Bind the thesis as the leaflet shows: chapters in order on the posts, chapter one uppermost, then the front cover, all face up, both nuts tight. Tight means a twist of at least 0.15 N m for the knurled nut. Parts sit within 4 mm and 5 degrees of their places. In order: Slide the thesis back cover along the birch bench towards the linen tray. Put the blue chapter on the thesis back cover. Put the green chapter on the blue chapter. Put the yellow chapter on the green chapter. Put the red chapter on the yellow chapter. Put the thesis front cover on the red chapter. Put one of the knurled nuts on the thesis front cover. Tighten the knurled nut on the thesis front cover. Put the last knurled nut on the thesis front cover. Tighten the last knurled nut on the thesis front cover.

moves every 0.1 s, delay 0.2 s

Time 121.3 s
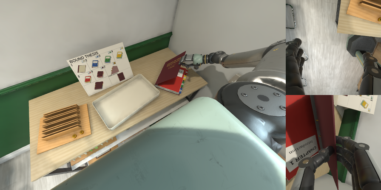C558 R575648412421551535453414520000t500493644i523508646m500508647r477508647e616561324 L334608228500600500585500552126t500576645i523426647m500426647r477426647e398493244 E468558

R511512494497501494500e502499496
R510510494498501495500e501501497
R509510494498500495500e500500499
R506508496498500496500
R504507497498500497500
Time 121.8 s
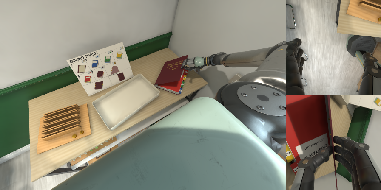C558 R581655409427560533445420524000t500492644i523507646m500507646r477507646e618560322 L334608229500600500585500552126t500576645i523426647m500426647r477426647e398493244 E468558

R503507498499500497500t500520490i500486493
R504508497499500496500
R504508497498500496500
R503507497498500497500
R503507497499500497500
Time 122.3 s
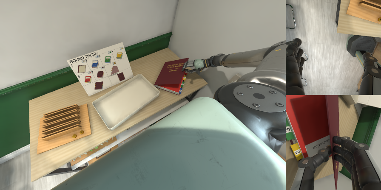C558 R584661408432566531439425527000t500491645i523506646m500506646r477506646e616561324 L334609229500600500585500552126t500576645i523426647m500426647r477426647e398493244 E468558

R503506497499500497500t500522488m500488494r500486493
R502505497499500497500
hold
R500500499
hold
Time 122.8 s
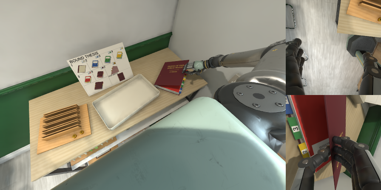C558 R586665407435570529436429528000t500490645i523506645m500506646r477506646e616562325 L334608229500600500585500552126t500576645i523426647m500426647r477426647e398493244 E468558

hold
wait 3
R500500499
hold
Rt500523487i500487494
hold
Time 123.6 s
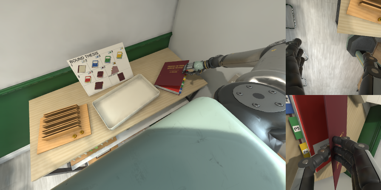C558 R586665407435570529436429528000t500490645i523506645m500506646r477506646e615562325 L334608229500600500585500552126t500576645i523426647m500426647r477426647e398493245 E468558

hold
R499503499499500497500t500512494i500494497m500494497r500493497
R499508499498500495500t500499500i500499500m500499500r500499500
R499513499497500493500i500501500m500501500r500501500
R500518499496500492500
R499521499496500492500t500502499i500502500m500502500r500502500
R500521498497500492500t500502499i500502500m500502500r500502500
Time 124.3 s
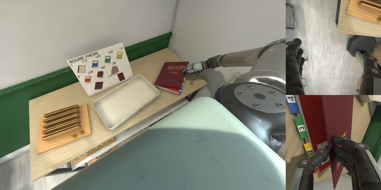C558 R587669407440575527431434530002t500487646i523506645m500506646r477506646e614562327 L334608229500600500585500552126t500576645i523426647m500426647r477426647e398493245 E468558

R499519499498500493500t500500498i500506500m500506500r500506500
R498516499498500494500t500498497i500511501m500511501r500511501
R499513499498500495500t500495496i500516501m500515501r500516501
R502510498498500496500t500493497i500517501m500516501r500513501
R506505496t500493498i500509501m500508500r500506500
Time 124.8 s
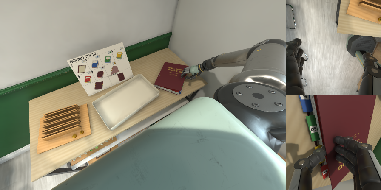C558 R588681406451584522423446534018t500480646i523515646m500515646r477515646e608566332 L334608229500600500585500552126t500576645i523426647m500426647r477426647e398493244 E468558

R509501495500500498500t500495499i500501500m500501500r500501500
R510494494498500494500i500497500m500497500e505496497
R509487495496499490500t500500501
R503476497495496487500t500502501i500498500
R494467501495491486500t500503501
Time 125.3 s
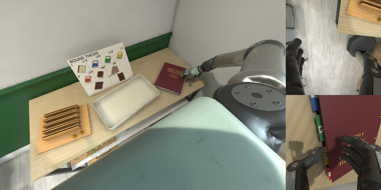C558 R592682404458589519419454536034t500473643i523525646m500524647r477524646e609565331 L334608228500600500585500552126t500576645i523426647m500426647r477426647e398493244 E468558

R484462504496482486500t500502501
R476462506497473487500e478487521
R469467503498467488500e475491521
R462475496499463489500
R452488485501460491500
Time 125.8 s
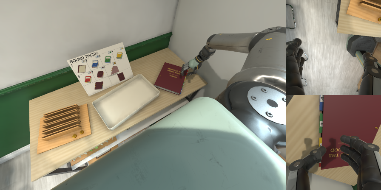C558 R586665406478597504403477508030t500475645i523523646m500523647r477523646e603556337 L334609229500600500585500552126t500576645i523426647m500426647r477426647e398493244 E468558

R443499476503457493500
R439504471504456494500
R439505471504456494500
R439505471504456494500
R439505470503455495500
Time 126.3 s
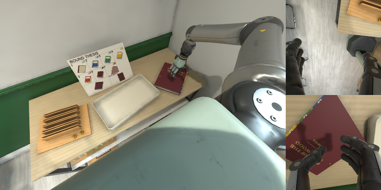C558 R558662395493600498425493435030t500475645i523523646m500523647r477523646e595553343 L334609228500600500585500552126t500576645i523426647m500426647r477426647e398493244 E468558

R440505471502456497500
R440506471501457499500
R440506471500456500500
R441505472500456501500
R441505471500456501500e451498512
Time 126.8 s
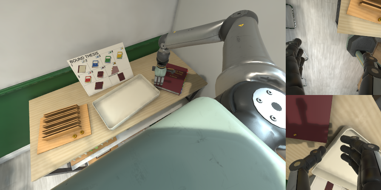C558 R525666379501600500500500400030t500475645i523523646m500523647r477523646e577553351 L335609228500600500585500552126t500576645i523426647m500426647r477426647e399493244 E468558

R441505471500456500500
R440505472500456500500
R441505472500457500500
R440505471500456500500
R441505472500456500500e436500493
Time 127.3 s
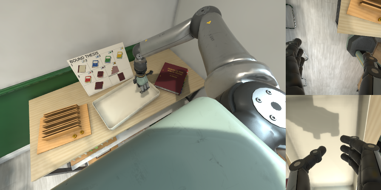C558 R495669365500600500569500428030t500475645i523523646m500523647r477523646e554552356 L335609228500600500585500552126t500576645i523426647m500426647r477426647e399493244 E468558

R442505472500456501500e436499487 Le498502500
R443504473500458501500
R454504478500466500500
R468503484500475500500
R485501492500487501500
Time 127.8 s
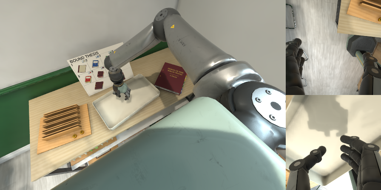C558 R460673348500600500599500510030t500475645i523523646m500523647r477523646e515553348 L335609228500600500585500552126t500576645i523426647m500426647r477426647e399493244 E468558

R497499498500496501500
R502499500
hold
hold
hold
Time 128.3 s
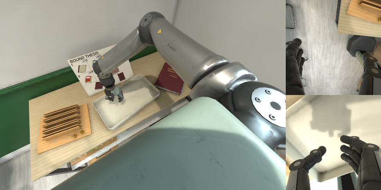C558 R453673345500600500596500527030t500475645i523523646m500523647r477523646e511553346 L335609228500600500585500552126t500576645i523426647m500426647r477426647e399493244 E468558

R501499500
R502499500
hold
hold
R502499500
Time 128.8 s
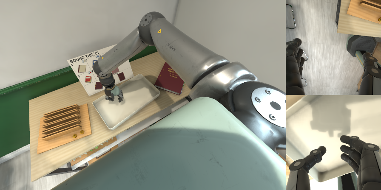C558 R453673346500600500596500527030t500475645i523523646m500523647r477523646e512553347 L335609228500600500585500552126t500576645i523426647m500426647r477426647e399493245 E468558

hold
B500500503
B499498511
B499496523
B499494536
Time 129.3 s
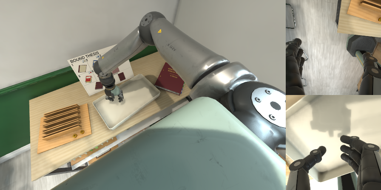C558 R454673346500600500596500527030t500475645i523523646m500523647r477523646e512553346 L335609228500600500585500552126t500576645i523426647m500426647r477426647e399493244 E468558

B498493547
B497492556
B497490564
B497489569
B497489574
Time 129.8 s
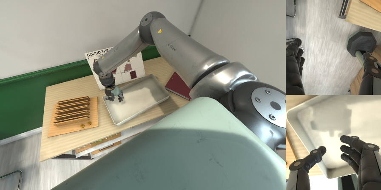C558 R454673346500600500596500527030t500475645i523523646m500523647r477523646e512553347 L335609228500600500585500552126t500576645i523426647m500426647r477426647e400493244 E468558

B497489576
B497488576
B498488573
B498490568
B497491562
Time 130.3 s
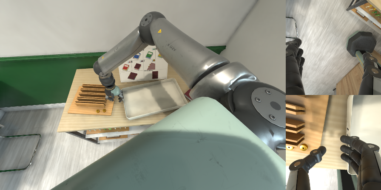C558 R454673346500600500596500527030t500475645i523523646m500523647r477523646e512553347 L335609228500600500585500552126t500576645i523426647m500426647r477426647e400493245 E468558

B497492553
B498493543
B499495533
B499497521
hold
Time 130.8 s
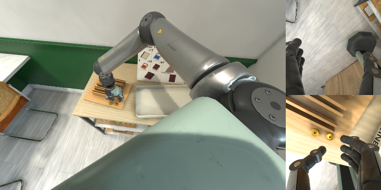C558 R454673346500600500596500527030t500475645i523523646m500523647r477523646e512553347 L335609229500600500585500552126t500576645i523426647m500426647r477426647e399493245 E468558

hold
hold
hold
hold
R503508499t500501500i500499500m500499500r500499500
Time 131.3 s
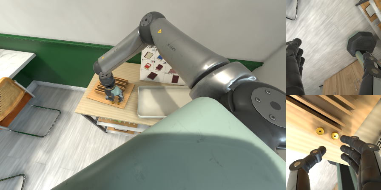C558 R454673346500600500596500527030t500475645i523523646m500523647r477523646e512553346 L335609228500600500585500552126t500576645i523426647m500426647r477426647e399493244 E468558

R505518498t500503499e500520500
R505524498t500507498i500497499m500497499r500497499e501526499
R505526499500501500500t500501500i500500501m500499500r500500501e500524497
R504523499i500500501r500500501e497520496
R502519499m500501500
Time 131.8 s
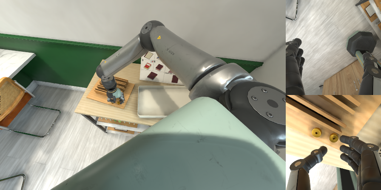C558 R455681345500600500596500526025t500479644i523522646m500521646r477522646e512559347 L335609228500600500585500552126t500576645i523426647m500426647r477426647e399493244 E468558

R501513499
R501509500m500501500
R502505499
hold
hold
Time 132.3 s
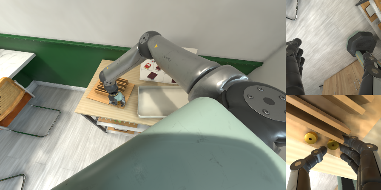C558 R455690345501600500597499526027t500477645i523522647m500522646r477522647e511567345 L335608228500600500585500552126t500576645i523426647m500426647r477426647e399493245 E468558

Rt500501500i500497499m500499500r500498499
R501501500t500504501i500494500m500496501r500494500
Rt500504500m500496500
Rt500504500i500495500m500495500r500495500
Rt500505500i500496500m500495500r500496500
Rt500503499i500498499m500499499r500498499
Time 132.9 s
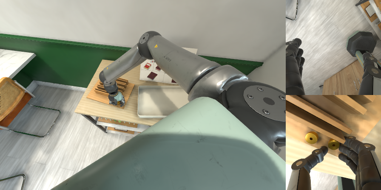C558 R455690345500600500597500526022t500479645i523517647m500519647r477517647e511567345 L335609229500600500585500552126t500576645i523426647m500426647r477426647e399493245 E468558

Rt500508497i500495498m500496498r500496498
Rt500514495i500493498m500494498r500493498
Rt500514495i500493498m500493498r500493498
Ri500493498m500493498
Ri500492498m500492498
